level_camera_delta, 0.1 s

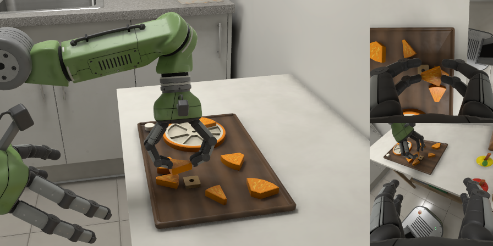R -169 344 481, 55 63 55, 62 13 -78, 126, tips 18 -74 147, 18 74 147, -18 74 147, -18 -74 147. L -17 455 713, 5 94 -34, -99 0 -14, 36, tips 18 26 131, 18 -26 131, -18 -27 131, -18 27 131. Camera 518, -1 45 89, 100 2 0

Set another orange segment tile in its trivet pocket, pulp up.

R500500500 L498494531500518500499t500500500i500500500m500504499r500496498
